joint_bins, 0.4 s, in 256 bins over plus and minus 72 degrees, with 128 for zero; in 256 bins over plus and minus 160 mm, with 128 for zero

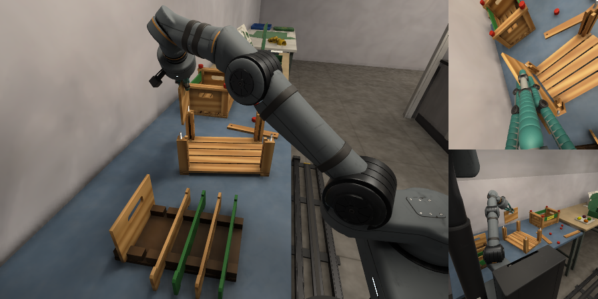R joints -7 30 50 34 -62 81 36, 703 -376 1080, 19 -71 -68, -97 -25 -1, 13. Torso joints 682. Base. Camera 395 383 1361, 17 -81 -56, -97 -23 3

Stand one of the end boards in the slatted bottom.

117 141 130 135 130 118 138 0 128 128 128 128
